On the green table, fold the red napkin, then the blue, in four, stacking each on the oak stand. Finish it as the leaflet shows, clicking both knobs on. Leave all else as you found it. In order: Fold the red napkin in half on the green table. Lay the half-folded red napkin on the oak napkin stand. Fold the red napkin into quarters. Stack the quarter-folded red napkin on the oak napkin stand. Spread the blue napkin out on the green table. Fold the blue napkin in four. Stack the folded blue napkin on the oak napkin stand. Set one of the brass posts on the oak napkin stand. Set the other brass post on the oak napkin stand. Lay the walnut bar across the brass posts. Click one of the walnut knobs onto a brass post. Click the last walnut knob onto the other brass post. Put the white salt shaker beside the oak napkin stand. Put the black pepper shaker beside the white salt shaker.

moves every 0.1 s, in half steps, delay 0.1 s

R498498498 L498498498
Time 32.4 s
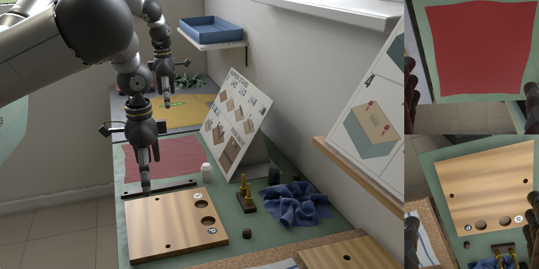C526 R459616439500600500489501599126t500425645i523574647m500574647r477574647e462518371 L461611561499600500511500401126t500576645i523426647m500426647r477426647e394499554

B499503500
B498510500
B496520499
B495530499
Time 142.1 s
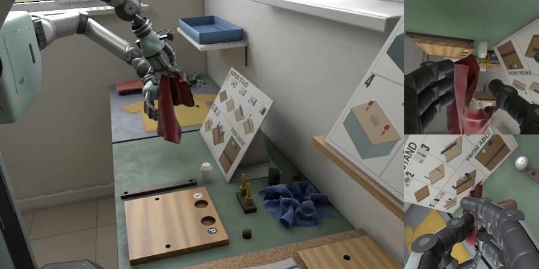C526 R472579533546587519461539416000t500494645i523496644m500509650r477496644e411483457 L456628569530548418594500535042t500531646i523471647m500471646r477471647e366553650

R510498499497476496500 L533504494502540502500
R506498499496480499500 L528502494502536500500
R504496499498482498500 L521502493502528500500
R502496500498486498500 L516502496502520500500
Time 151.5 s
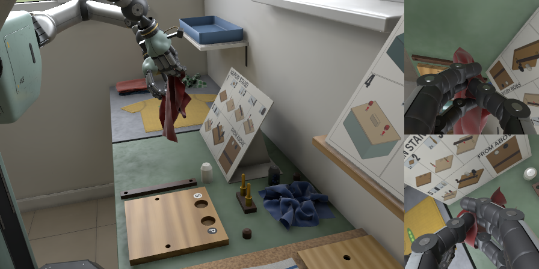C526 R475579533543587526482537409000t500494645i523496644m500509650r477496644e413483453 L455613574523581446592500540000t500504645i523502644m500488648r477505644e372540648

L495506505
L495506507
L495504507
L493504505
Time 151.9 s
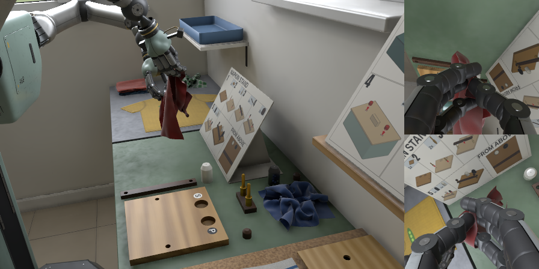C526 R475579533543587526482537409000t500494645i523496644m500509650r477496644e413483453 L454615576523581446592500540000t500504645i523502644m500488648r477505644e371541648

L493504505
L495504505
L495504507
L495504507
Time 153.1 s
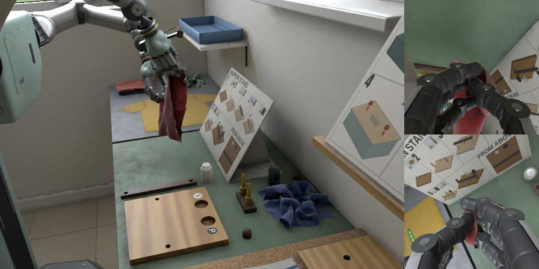C526 R475579533543587526482537409000t500494645i523496644m500509650r477496644e413483453 L451619581523581446592500540000t500504645i523502644m500488648r477505644e367543650

L495504505
L495504507
L495504507
L493504505
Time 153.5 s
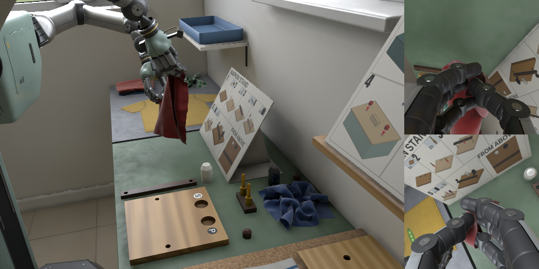C526 R475579533543587526482537409000t500494645i523496644m500509650r477496644e413483453 L451620583523581446592500540000t500504645i523502644m500488648r477505644e366544650

L493504505
L495504505
L495504505
L494502503
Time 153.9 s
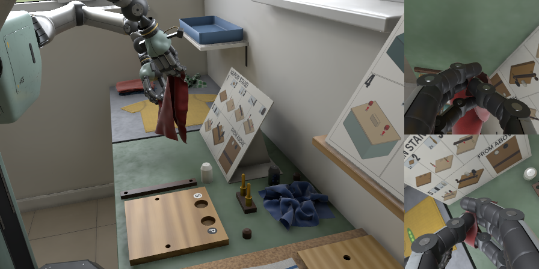C526 R475579533543587526482537409000t500494645i523496644m500509650r477496644e413483453 L450622584523581446592500540000t500504645i523502644m500488648r477505644e364545650

L496500501
hold
hold
hold
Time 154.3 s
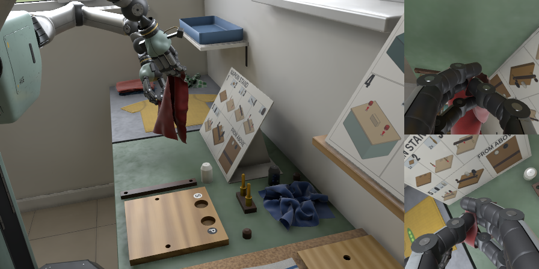C526 R475579533543587526482537409000t500494645i523496644m500509650r477496644e413483453 L449622585523581446592500540000t500504645i523502644m500488648r477505644e364545650

hold
R496488497501508504500 L502504486500498500500
R492474497501518508500 L509512473498496498500e518492498
R490462497504526512500 L513520460496494497500
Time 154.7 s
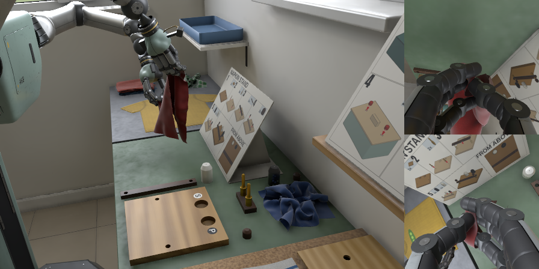C526 R475578533542587525477536410000t500494645i523496644m500509650r477496644e413483453 L450623583524581446591501541000t500504645i523502644m500488649r477505644e365545650

R487454496504532514500 L516526452496492497500
R487450496504536516500 L515530448496492497500
R488450498504536516500 L515526448494492497500
R492458497504530514500 L512522456496494497500
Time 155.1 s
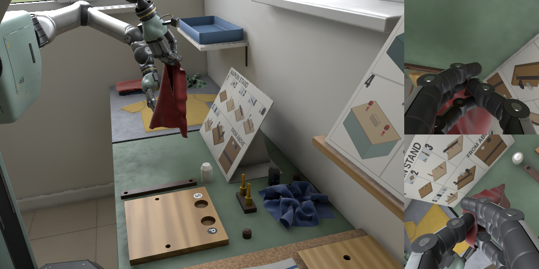C526 R472568533538591518452535420000t500494645i523496644m500509650r477496644e410481455 L454629573528578444589500546000t500503645i523502644m500488649r477505644e371545649

R492470497503522510500 L508516469498496498500
R496484497 L504506483
R497494496500504502500 L499500494
R497498496
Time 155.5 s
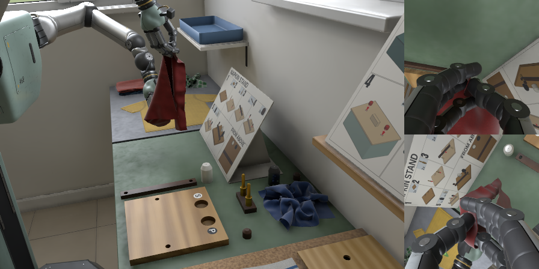C526 R471563533534593515440534427000t500495645i523496644m500509650r477496644e409480456 L456632567530577444588501548000t500503645i523502644m500488649r477505644e376546647

hold
hold
Lt500495496i500495501m500508496r500496501
Lt500510500i500483503m500497498r500482503
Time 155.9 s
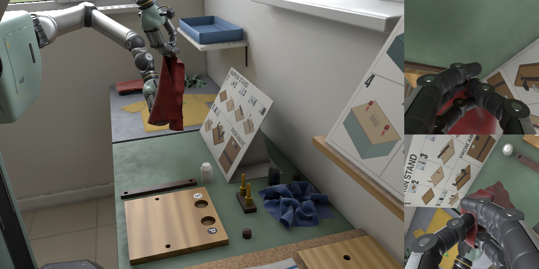C526 R471563533534593514440533428000t500495645i523496644m500509650r477496644e409480456 L455632568530577444588500548000t500503645i523502644m500488649r477505644e376546647

Lt500524500i500472502m500486498r500476502
Lt500527501i500479501m500483499r500473501
Li500483500r500480500
Lt500511500m500493500
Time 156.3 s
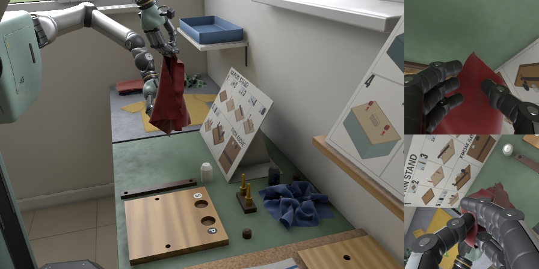C526 R471563533534593514440533428000t500495645i523496644m500509650r477496644e409480456 L455632568530577444588500548031t500524645i523478646m500475647r477480646e376546647

hold
hold
L500496498
R497496496
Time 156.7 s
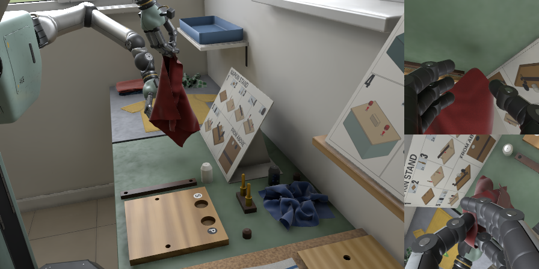C526 R471563533534593514440533428000t500495645i523496644m500509650r477496644e409480456 L456632568530577444588500548042t500531645i523471646m500471647r477472646e376546647

L497496496
hold
R498498498502506500500 L496496501498498498500
R498500498504516501500e501502510 L495496505496496497500
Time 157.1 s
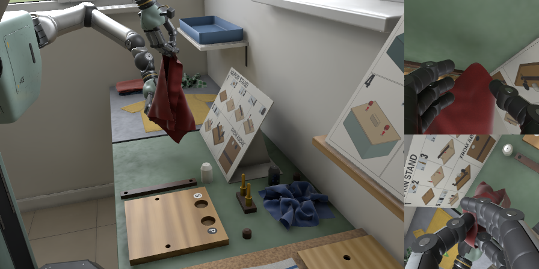C526 R471563532534593514439533428000t500495645i523496644m500509650r477496644e409480456 L456632567531577444588500548042t500531645i523471646m500471647r477471646e376546647

R496500501507528505500 L489496509496494497500
R496498501511538507500 L486494514494492497500
R496496501513546508500 L486490514491490495500
R498496500513552508500 L484486516491488493500
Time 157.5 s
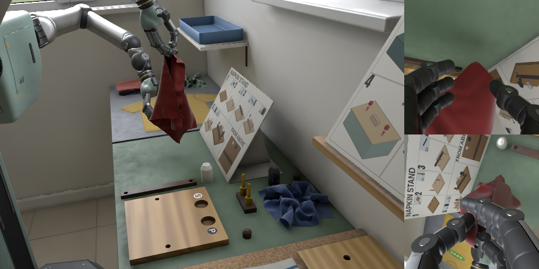C526 R471563533534593512423535446000t500495645i523496644m500509650r477496644e409481458 L454631570535573442585501553042t500531645i523471646m500471647r477471646e370548649

R498496500513554508500 L484486516491488493500
R496498501513556510500 L484486514491488493500
R498496500513556510500 L485488510491490493500
R498496500513554508500e507510521 L486488504491490493500
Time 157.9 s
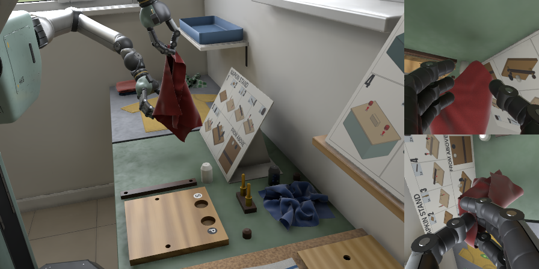C526 R471562534531595508406532486000t500495645i523496644m500509650r477496644e412483460 L451628574544567441580500560042t500531645i523471646m500471647r477471646e359550651

R498498498511556507500 L486488498491490493500
R498498498511558507500 L487486494491492491500
R498498500511558507500 L489486489491492491500
R498498498509558505500 L490486485493492493500
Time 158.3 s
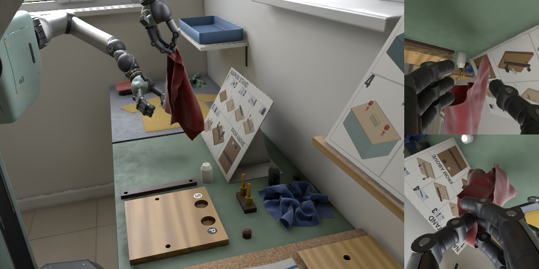C526 R471562534529596504408527529000t500495645i523496644m500509650r477496644e414486464 L449625573552560439576500565042t500531645i523471646m500471647r477471646e351553652

R497498496509556505500e500508528 L492486483493492493500
R498498498509554505500e491502527 L491486481491494493500
R498496498508550503500 L489486481493494493500
R498496498506542503500e489500522 L490488483495494493500
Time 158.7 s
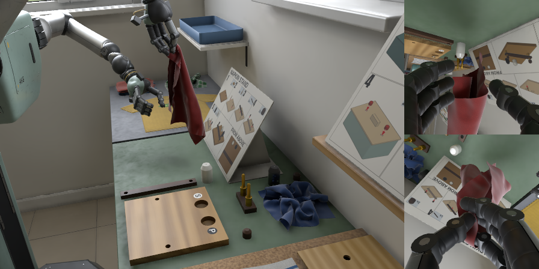C526 R471562534526597499427520566000t500495645i523496644m500510650r477496644e414487469 L447623570558554439572501569042t500531645i523471646m500471647r477471646e347554652

R497498496506530503500 L494492489495496495500
R499498496504522501500 L497494490496496497500
R500498498502512502500 L497494492
hold
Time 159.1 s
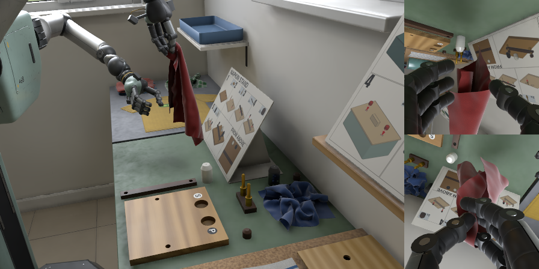C526 R471562534524597497443516580000t500495645i523496644m500510650r477496644e413487471 L446621568562550440570501572042t500531645i523471646m500471647r477471646e345554652

L498498498
R496498497
hold
hold
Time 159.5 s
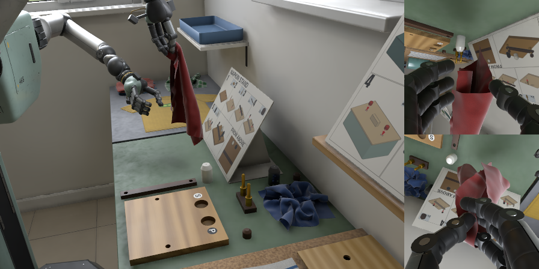C526 R471562534523597497443516581000t500495645i523496644m500510650r477496644e413487472 L446621568562550440570501572042t500531645i523471646m500471647r477471646e345554652

R497498496502502500500
hold
hold
hold
